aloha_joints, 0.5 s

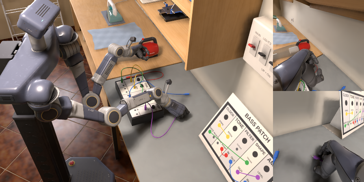R joints -26 58 -37 24 -8 -48 104, 684 126 857, 27 41 -87, 83 -55 0, 9, tips 17 30 106, 18 64 108, 7 44 74, -10 40 66, -21 39 60. L joints -44 34 70 123 -31 -68 55, 504 367 1072, 78 -6 -62, -8 -100 0, 9, tips 18 -30 106, 18 -64 107, 6 -43 74, -10 -40 66, -21 -39 59. Torso joints 627. Base. Camera 490 -1014 2053, -4 74 -67, 100 2 -3
[-0.777, 0.593, 1.220, 2.139, -0.544, -1.180, 0.968, 0.09, 0.018, -0.030, 0.106, 0.018, -0.064, 0.107, 0.006, -0.043, 0.074, -0.010, -0.040, 0.066, -0.021, -0.039, 0.059, -0.462, 1.017, -0.649, 0.422, -0.139, -0.839, 1.813, 0.09, 0.017, 0.030, 0.106, 0.018, 0.064, 0.108, 0.007, 0.044, 0.074, -0.010, 0.040, 0.066, -0.021, 0.039, 0.060, 0.627, 0.000, 0.000, 0.000]

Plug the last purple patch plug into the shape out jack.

[-0.776, 0.594, 1.220, 2.139, -0.543, -1.181, 0.967, 0.10, 0.018, -0.030, 0.106, 0.017, -0.064, 0.107, 0.006, -0.044, 0.074, -0.010, -0.040, 0.065, -0.021, -0.039, 0.059, -0.480, 1.022, -0.656, 0.367, -0.160, -0.803, 1.850, 0.10, 0.018, 0.030, 0.106, 0.017, 0.064, 0.107, 0.007, 0.044, 0.073, -0.010, 0.040, 0.066, -0.021, 0.039, 0.060, 0.627, 0.000, 0.000, 0.000]
